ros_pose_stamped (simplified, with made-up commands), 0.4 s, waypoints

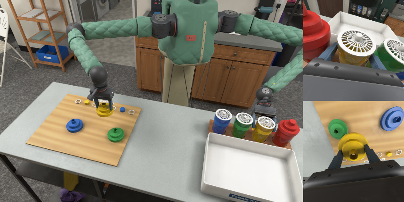R 573 -649 178, 0 -1 -100, -37 -93 1, 65. L 812 175 116, 85 -39 -34, -42 -91 0, 92. Base. Camera 1441 -554 987, -73 14 -67, 18 98 1
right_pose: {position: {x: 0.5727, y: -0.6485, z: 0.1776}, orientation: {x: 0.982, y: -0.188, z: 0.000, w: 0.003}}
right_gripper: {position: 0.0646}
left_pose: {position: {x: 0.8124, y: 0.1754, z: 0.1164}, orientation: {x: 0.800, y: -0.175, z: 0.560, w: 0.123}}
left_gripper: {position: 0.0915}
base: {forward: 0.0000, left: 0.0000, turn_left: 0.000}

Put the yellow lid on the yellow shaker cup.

right_pose: {position: {x: 0.6010, y: -0.5538, z: 0.1855}, orientation: {x: 0.993, y: -0.120, z: -0.001, w: 0.001}}
right_gripper: {position: 0.0547}
left_pose: {position: {x: 0.8125, y: 0.1753, z: 0.1163}, orientation: {x: 0.800, y: -0.175, z: 0.561, w: 0.124}}
base: {forward: 0.0000, left: 0.0001, turn_left: 0.000}
